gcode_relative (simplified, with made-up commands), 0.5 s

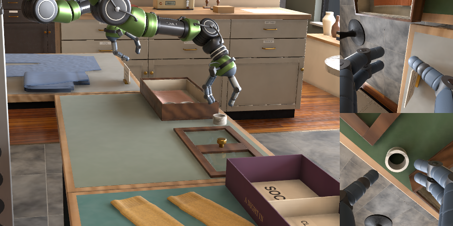R 628 -194 81, -1 0 -100, -71 70 0, 53, tips 0 -35 145, 12 34 147, -12 34 147. L 458 358 153, 56 -6 -83, -82 9 -56, 35, tips 0 27 146, 12 -26 146, -12 -26 146. Base. Camera -121 -1893 545, 31 91 -27, 95 -31 2

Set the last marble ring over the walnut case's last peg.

T1 G91 G1 X0.6 Y-0.8 Z-41.7 A0.0 B0.0 C0.0 S45.2
T1 M100 (thumb) 0.0 4.8 0.0
T1 M100 (index) 0.0 -4.9 0.0
T1 M100 (middle) 0.0 -4.9 0.0
T2 G91 G1 X0.0 Y0.0 Z0.0 A0.0 B0.0 C0.0 S35.2
